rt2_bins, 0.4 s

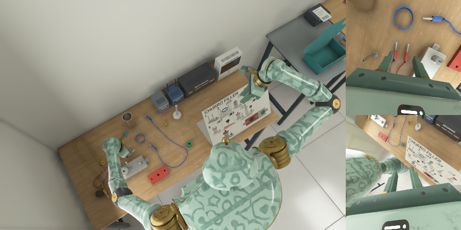R 303 -313 481, 8 42 -90, 74 -63 -22, 32. L 517 259 64, 4 -23 -97, -98 -20 0, 52. Base. Camera -30 193 1624, 35 -16 -92, -52 -85 -5

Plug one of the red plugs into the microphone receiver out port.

0 128 129 127 128 128 128 181 125 133 113 128 128 132 136 128 128 128
